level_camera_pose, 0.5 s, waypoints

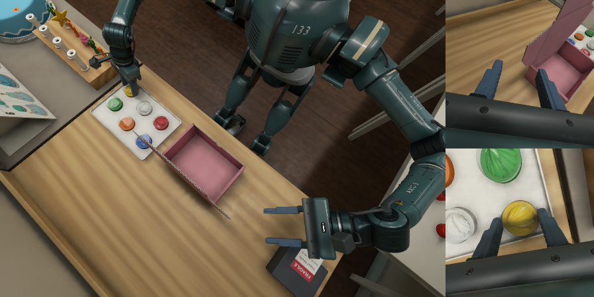R -330 667 457, -19 97 -18, -69 0 72, 53. L 123 474 -25, -89 47 0, 1 1 100, 50. Base. Camera 698, 3 95 31, 100 -3 0
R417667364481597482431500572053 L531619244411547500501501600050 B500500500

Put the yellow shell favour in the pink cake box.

R422653359481597482431500572047
